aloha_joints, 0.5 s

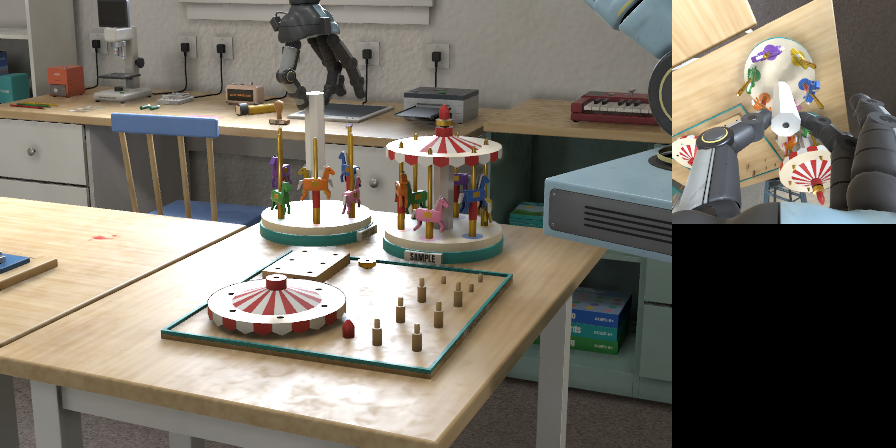R joints -1 45 1 67 -4 70 97, 878 2 275, -3 -6 -100, -8 -100 6, 31, tips 0 -27 176, 30 94 176, 0 28 178, -30 95 176. Torso joints 481. Base. Camera -646 1410 575, 70 -67 -26, -70 -72 -1
[-0.012, 0.786, 0.019, 1.167, -0.076, 1.225, 1.702, 0.20, 0.000, -0.027, 0.176, 0.030, 0.094, 0.176, 0.000, 0.028, 0.178, -0.030, 0.095, 0.176, 0.481, 0.000, 0.000, 0.000]

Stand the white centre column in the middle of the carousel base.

[-0.019, 0.846, 0.007, 1.236, -0.071, 1.093, 1.706, 0.11, 0.000, -0.014, 0.172, 0.030, 0.095, 0.176, 0.000, 0.007, 0.171, -0.030, 0.094, 0.176, 0.481, 0.000, 0.000, 0.000]
